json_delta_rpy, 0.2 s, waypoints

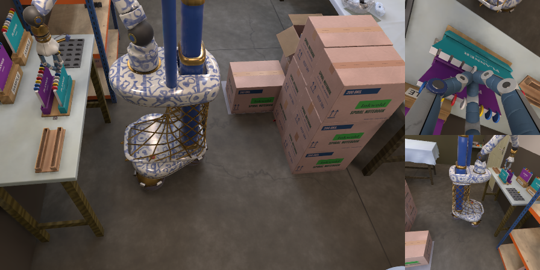R 445 46 943, -1 -1 -100, -1 100 -1, 0, tips 0 -7 147, 7 4 148, -7 4 148. Base. Camera -21 1178 1915, -12 -58 -80, -99 12 6

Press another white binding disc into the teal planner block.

{"arm": {"position": {"x": 0.0, "y": 0.0, "z": -3.2}, "thumb": {"thumb_x": 0.0, "thumb_y": 5.0, "thumb_z": -3.0}, "index": {"index_x": -6.0, "index_y": -4.0, "index_z": -4.0}, "middle": {"middle_x": 7.0, "middle_y": -4.0, "middle_z": -4.0}}}
